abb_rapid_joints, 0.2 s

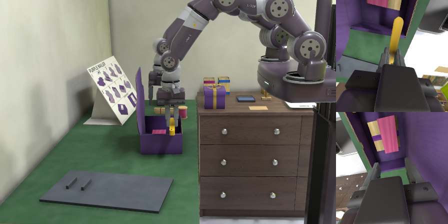R joints -16 47 18 70 0 42 -73, 549 -52 157, 6 1 -100, 100 -1 6, 65. L joints -6 39 26 80 0 36 -85, 501 145 135, -1 -1 -100, -100 1 1, 17. Torso joints 778. Base. Camera 495 1422 561, 2 -96 -29, -100 -1 -2
T_ROB_R: MoveAbsJ [-15.7,46.9,17.7,70.0,-0.5,41.7,-73.2], vmax, fine, tool0;
T_ROB_R: g_MoveTo 64.8;
T_ROB_L: MoveAbsJ [-5.7,38.8,26.2,79.6,0.5,35.8,-85.3], vmax, fine, tool0;
T_ROB_L: g_MoveTo 16.8;
Set_torso [778.2];
Set_base [0.0,0.0,0.0];

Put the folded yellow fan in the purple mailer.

T_ROB_R: MoveAbsJ [-10.6,38.6,19.4,76.5,0.2,39.0,-78.8], vmax, fine, tool0;
T_ROB_R: g_MoveTo 61.8;
T_ROB_L: MoveAbsJ [-11.5,42.3,24.5,75.5,0.5,38.0,-79.5], vmax, fine, tool0;
T_ROB_L: g_MoveTo 0.0;
Set_base [-0.1,-0.2,0.0];
